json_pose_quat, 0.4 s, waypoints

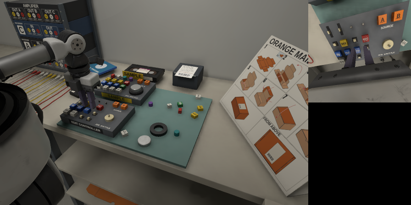R 605 311 60, 0 0 -100, 14 -99 0, 24. Base. Camera 227 -218 470, 69 45 -57, 52 -85 -4
{"arm": {"position": [0.605, 0.311, 0.060], "rotation": [0.001, 0.998, 0.069, 0.001], "gripper": 0.024}, "base": [0.000, 0.000, 0.000]}

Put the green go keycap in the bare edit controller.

{"arm": {"position": [0.714, 0.190, 0.062], "rotation": [0.000, 0.982, 0.189, -0.001], "gripper": 0.029}}
